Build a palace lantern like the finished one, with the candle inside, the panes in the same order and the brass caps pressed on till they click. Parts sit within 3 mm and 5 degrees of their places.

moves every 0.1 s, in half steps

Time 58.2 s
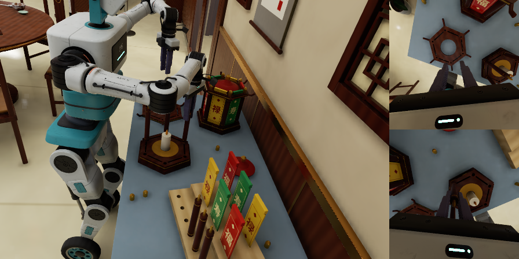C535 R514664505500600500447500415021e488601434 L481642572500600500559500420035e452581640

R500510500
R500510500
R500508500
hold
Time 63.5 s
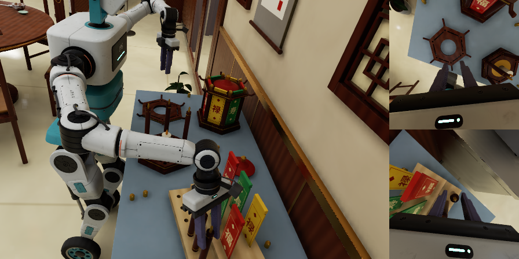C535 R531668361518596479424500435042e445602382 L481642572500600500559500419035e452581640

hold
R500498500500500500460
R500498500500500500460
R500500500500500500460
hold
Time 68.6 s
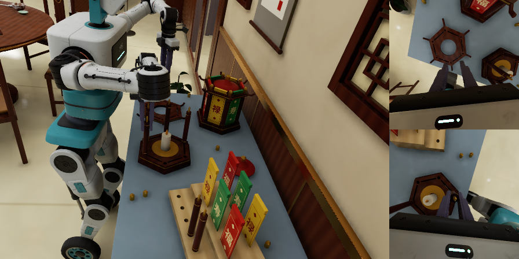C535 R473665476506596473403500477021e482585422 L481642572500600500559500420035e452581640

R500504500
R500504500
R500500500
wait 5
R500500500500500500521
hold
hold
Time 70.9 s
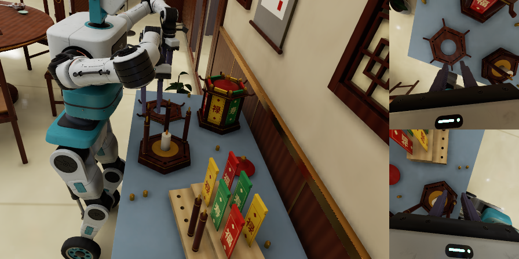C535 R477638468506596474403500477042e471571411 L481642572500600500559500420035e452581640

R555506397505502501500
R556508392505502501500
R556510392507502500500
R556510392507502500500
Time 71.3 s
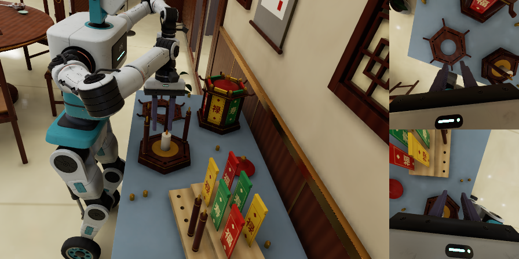C535 R491640443504598481402500478042e455581391 L481642572500600500559500419035e452581641

R557508389508502502500
R558508391508502502500e446528465
R559508392509502499500e458520476
R559508392509502499500e469516484
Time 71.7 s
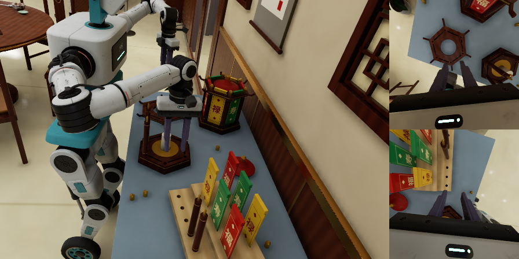C535 R503642419502599489402499480042e444588383 L481642572500600500559500419035e452581641

R558508391507500500500e483510491
R558508391507500500500
R559508392507502500500
R559508392507502500500
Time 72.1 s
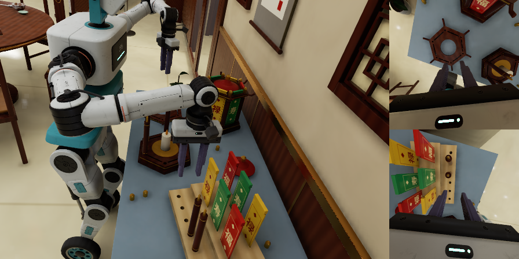C535 R515643395500600497402499481042e442590382 L481642572500600500559500419035e452581640

R558508395504502500500
R557508401503502498500
R544516422502500499500
R529526450
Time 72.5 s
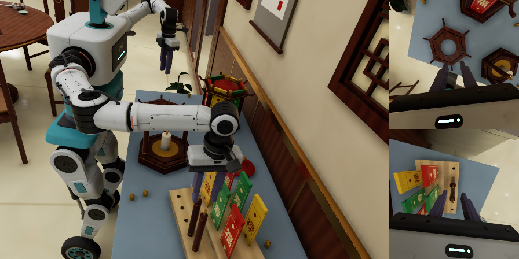C535 R525646376499600501402499482042e451590386 L481642572500600500559500419035e452581640

R518524475
hold
R504502500
hold
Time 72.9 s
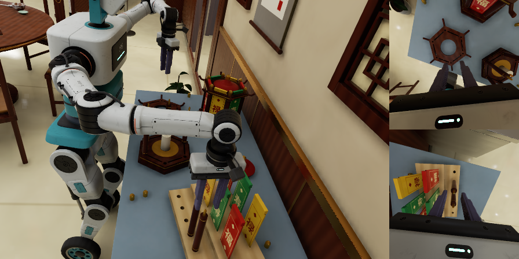C535 R527648374500600500402500481042e454591387 L481642572500600500559500419035e452581640

hold
R500500500
R500506500
R500534500
R500562500
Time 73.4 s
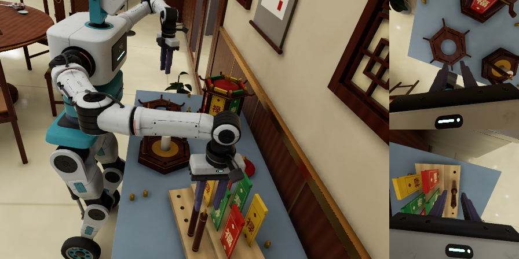C535 R527652375500600500402500481042e453592387 L481642572500600500559500419035e452581640

R502576499502502499500
R500574500
R500558500500500500500
R501536502
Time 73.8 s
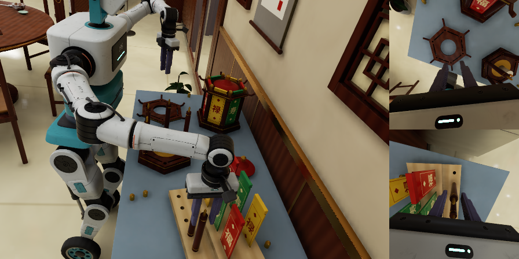C535 R527667374500600500402500482042e453598386 L481642572500600500559500419035e452581640

R501516502
R500506500
hold
hold
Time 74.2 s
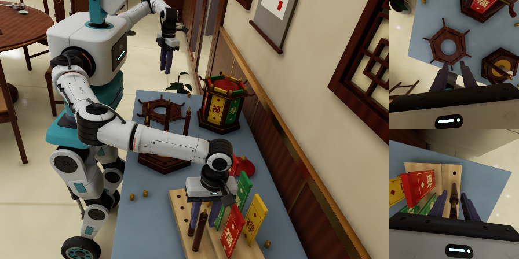C535 R527669374500600500402500482042e453599386 L481642572500600500559500420035e452581640

R500498500500500500460
R500498500500500500460
R500500500500500500460
R500500500
hold
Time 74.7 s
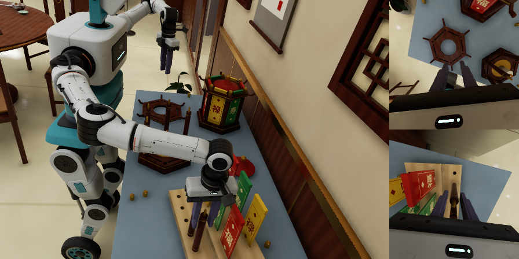C535 R527669374500600500402500482025e453599386 L481642572500600500559500420035e452581640

R500500500500500500475
hold
hold
R500494500
R500468500e503482501
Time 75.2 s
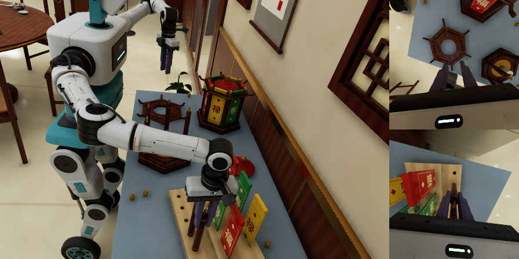C535 R527668374500600500402500482021e453598386 L481642572500600500559500419035e452581640

R496444500
R481436504
R460444508
R434466523
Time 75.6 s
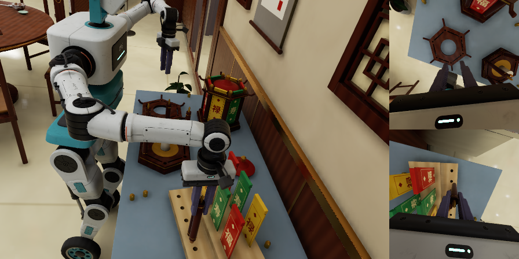C535 R521655376500600500402500482021e448594384 L481642572500600500559500419035e452580640

R415486544
R417496571501498502500
R432498592
R455498608
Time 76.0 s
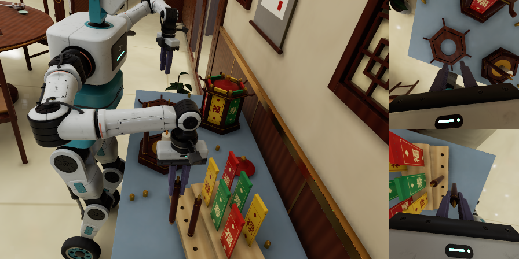C535 R504654392500600499402500481021e432595378 L481642572500600500559500420035e452580640

R476498619503498501500
R492500623e528488509
R505500625e552482518
R516498623501498502500e569480526
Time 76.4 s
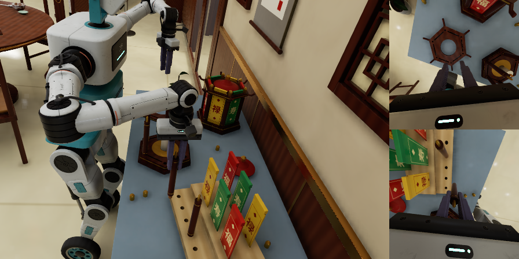C535 R503654419500600499402500480021e437593379 L481642572500600500559500419035e452580640

R522500622
R525500620502498499500
R525498620
R525496620502498499500
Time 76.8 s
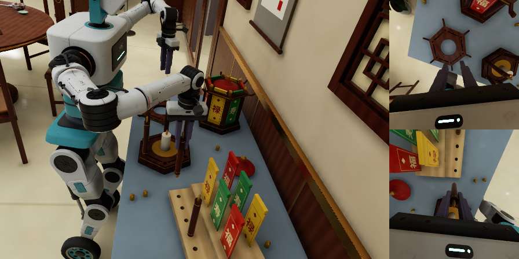C535 R508654442500600499402500479021e455590389 L481642572500600500559500419035e452580640

R527498619
R526500617503498501500e576484573
R526500613
R523508601
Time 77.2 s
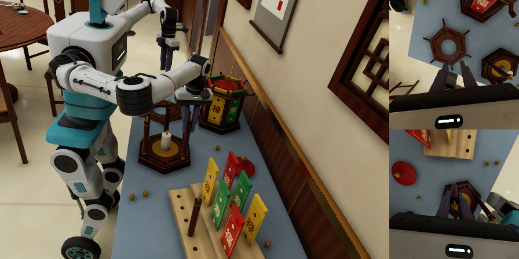C535 R514654470499600500402499478021e472587405 L481642572500600500559500419035e452580640

R519520582
R512528551
R505530525
R501518509
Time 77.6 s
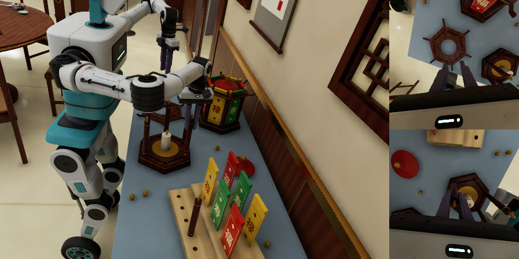C535 R516659480500600500402500478021e479589414 L481642572500600500559500419035e452580640

R500506500
hold
R500500500500498500500
R500500500
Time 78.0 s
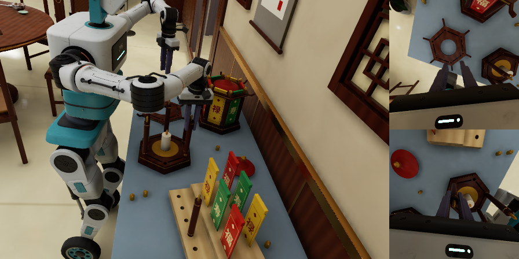C535 R516660480500600500403500477021e479590414 L481642572500600500559500419035e452580640

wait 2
R499502498
R499504498
R500508500
R500510500
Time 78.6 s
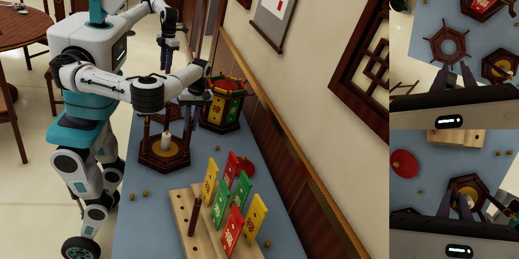C535 R516661480500600500403500477021e479590414 L481642572500600500559500420035e452580640

R500510500
R500508500
R500510500
R500510500
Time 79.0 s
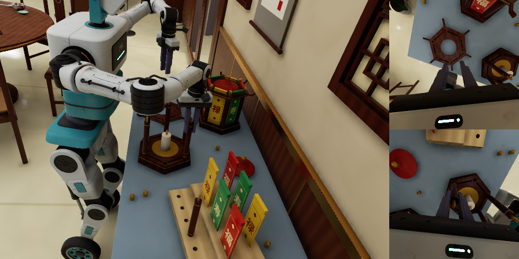C535 R516663480500600500403500477021e479591414 L481642572500600500559500420035e452580640

R500510500
R500510500
R500510500
R500508500
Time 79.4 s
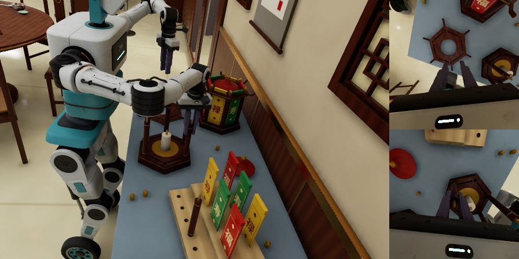C535 R516666480500600500403500477021e479592414 L481642572500600500559500420035e452580640

R500504500
hold
hold
R500504500500500500521
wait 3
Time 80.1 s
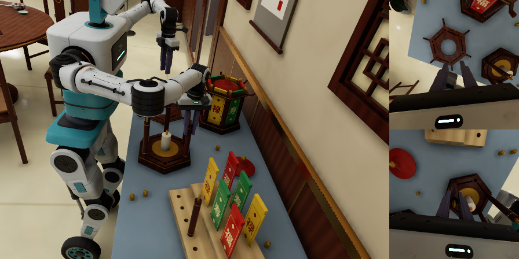C535 R516666480500600500403500477021e480593414 L481642572500600500559500419035e452580640

hold
hold
R500490500
R500460500
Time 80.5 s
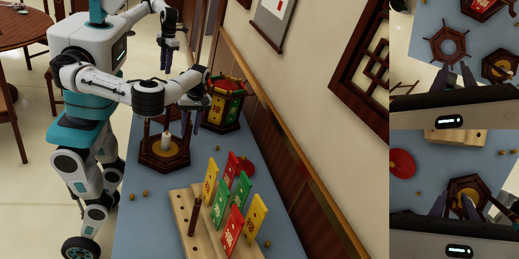C535 R516666480500600500403500477042e479593414 L481642572500600500559500420035e452580640

R502428499
R502406499e493450504
R500402496
R500418481
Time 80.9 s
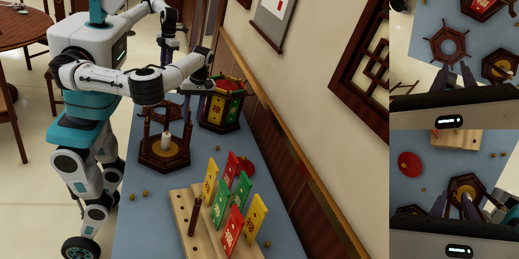C535 R516647480500600500403500477042e478583414 L481642572500600500559500420035e452580640

R501444460
R506472431
R507494407500502500500
R508506393
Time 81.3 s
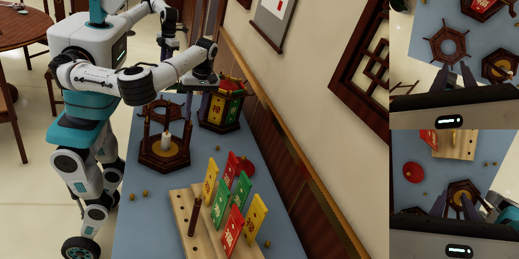C535 R517639466500600501403500478042e472582406 L481642572500600500559500419035e452580640

R507510386498502501500
R507510384498502501500
R508508385e452510454
R508508385499502498500e453508461
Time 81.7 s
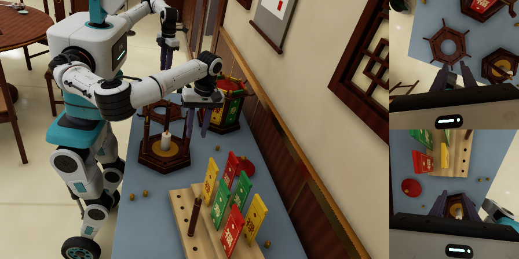C535 R519641444500600501402500479042e461586394 L481642572500600500559500419035e452581641

R510508384e456510466
R508508385498502501500
R508508385498504501500
R508508385
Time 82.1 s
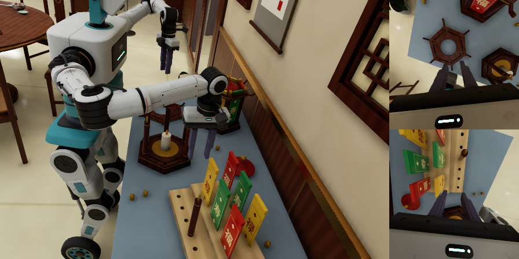C535 R521643415500600501402500481042e452588387 L481642572500600500559500419035e452581640

R507508386
R506506394
R507510407497502499500
R506520436
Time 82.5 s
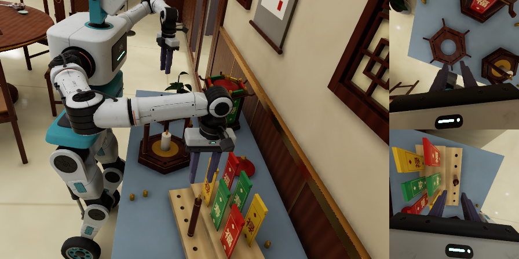C535 R523645392500600501402500482042e449590385 L481642572500600500559500420035e452581640

R504526465
R502516485
hold
hold
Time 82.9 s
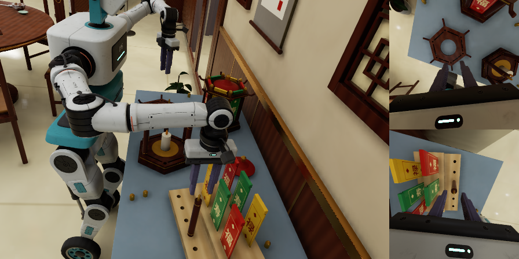C535 R523648387500600500402500482042e449592385 L481642572500600500559500419035e452581640

hold
R501532502
R499564503
R498578501502500499500
